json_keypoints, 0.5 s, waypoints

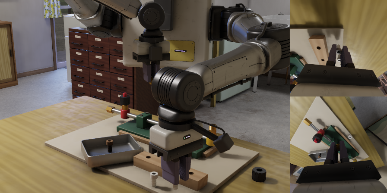R 317 9 156, 0 0 -100, -54 84 0, 10. L 682 145 57, 0 0 -100, 80 -60 0, 16. Base. Camera 1335 248 417, -93 -23 -29, -24 97 0
{"right": {"points": [316.9, 8.7, 275.7, 324.8, -4.1, 155.7, 308.5, 21.4, 155.7]}, "left": {"points": [682.1, 144.8, 177.0, 696.3, 134.3, 56.9, 667.8, 155.6, 57.0]}, "base": [0.0, 0.0, 0.000]}

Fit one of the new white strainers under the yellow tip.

{"right": {"points": [316.9, 9.0, 275.8, 324.5, -3.4, 155.8, 308.8, 21.2, 155.8]}, "left": {"points": [528.2, 186.7, 252.0, 539.6, 174.8, 132.0, 516.0, 198.5, 132.0]}, "base": [0.1, -0.1, 0.000]}
